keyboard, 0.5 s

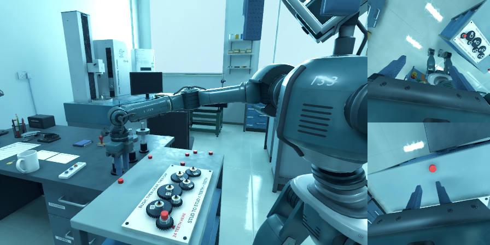R -236 371 695, 1 100 -1, 30 0 95, 36. L 92 -46 203, 0 100 0, -15 0 99, 110. Base. Camera 445, 0 26 97, 100 0 0

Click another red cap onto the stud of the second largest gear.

R> a20 f36 w24
